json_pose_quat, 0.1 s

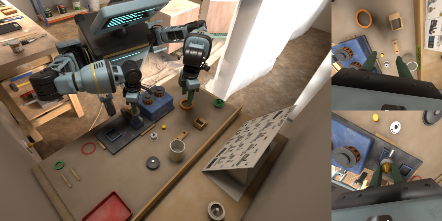R 457 -111 170, 0 0 -100, 78 -62 1, 27. L 578 98 235, 1 0 -100, 95 -31 1, 54. Base. Camera 1027 -373 835, -53 42 -74, 57 82 5
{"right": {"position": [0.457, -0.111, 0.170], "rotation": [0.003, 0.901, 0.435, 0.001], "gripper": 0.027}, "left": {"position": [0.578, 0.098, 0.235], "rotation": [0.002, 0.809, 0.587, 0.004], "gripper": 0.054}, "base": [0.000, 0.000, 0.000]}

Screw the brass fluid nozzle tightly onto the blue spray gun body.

{"right": {"position": [0.457, -0.111, 0.169], "rotation": [0.003, 0.945, 0.328, 0.000], "gripper": 0.016}}
